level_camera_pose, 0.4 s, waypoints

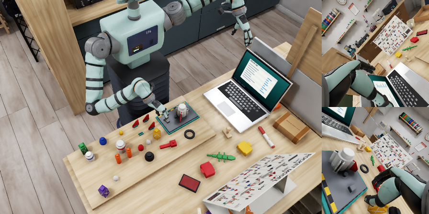R -16 1143 799, 12 99 -8, 77 -14 -63, 33, tips 13 17 104, 18 62 105, 3 62 105. L 365 849 1046, 0 100 0, -56 0 83, 81, tips 13 10 103, 18 -89 104, 3 -90 105. Base. Camera 1254, -2 80 60, 100 2 0
R496786450512599492577486437033t500500500i500500500m500500500 L591712511500600500444500583081t500500500i500500500m500500500 B500500500

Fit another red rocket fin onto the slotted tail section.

R481790446508599488555486418033m499500500 L592712511500600500444500583081
